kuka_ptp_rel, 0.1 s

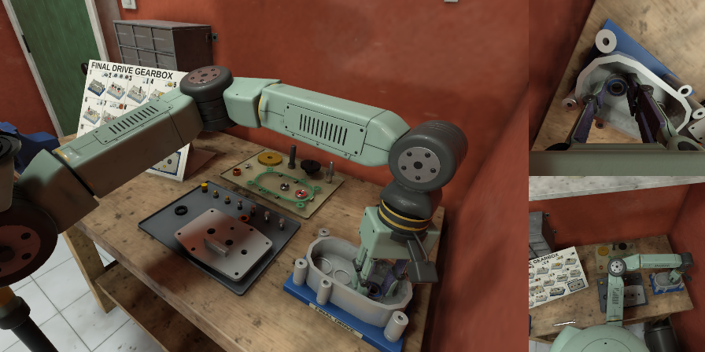R joints -24 106 89 94 74 90 47, 711 -216 46, 0 0 -100, -89 46 0, 34. Torso joints 614. Base. Camera 410 -372 432, 40 74 -54, 89 -46 4

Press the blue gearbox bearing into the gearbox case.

PTP_REL {A1 0.12, A2 -0.02, A3 0.03, A4 -0.34, A5 0.01, A6 0.07, A7 0.21}
GRIP(25.8)
